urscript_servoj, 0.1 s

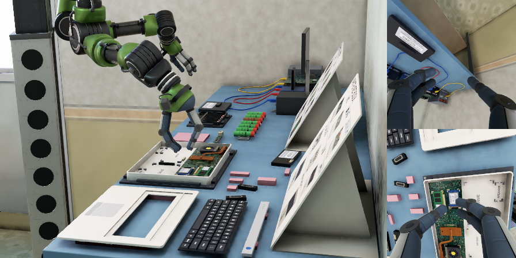R joints 68 -16 107 34 -55 124, 266 -536 87, 8 -15 -99, -90 41 -13, 17, tips 0 -17 145, 12 16 146, -12 17 146. L joints 1 -20 115 -46 -83 -56, 420 329 137, 52 17 -84, -37 93 -4, 59, tips 0 39 146, 12 -37 147, -12 -37 147. Torso joints 778. Base. Camera 54 -1939 503, 16 95 -26, 98 -18 -3
servoj([1.1843, -0.2836, 1.8730, 0.5880, -0.9576, 2.1646]) # right
rq_move(221) # right
set_thumb([0.000, -0.017, 0.145]) # right
set_index([0.012, 0.016, 0.146]) # right
set_middle([-0.012, 0.017, 0.146]) # right
servoj([0.0253, -0.3559, 2.0137, -0.8112, -1.4472, -0.9780]) # left
rq_move(136) # left
set_thumb([0.000, 0.039, 0.146]) # left
set_index([0.012, -0.037, 0.147]) # left
set_middle([-0.012, -0.037, 0.147]) # left
set_torso([0.778])
set_base([0.000, 0.000, 0.0000])

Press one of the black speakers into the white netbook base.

servoj([1.1983, -0.3209, 1.9008, 0.6464, -0.9019, 2.0933]) # right
rq_move(227) # right
set_thumb([0.000, -0.015, 0.144]) # right
set_index([0.012, 0.015, 0.146]) # right
set_middle([-0.012, 0.015, 0.145]) # right
servoj([0.0243, -0.3555, 2.0126, -0.8113, -1.4473, -0.9770]) # left
rq_move(135) # left
set_thumb([0.000, 0.040, 0.145]) # left
set_base([0.000, 0.000, 0.0001])
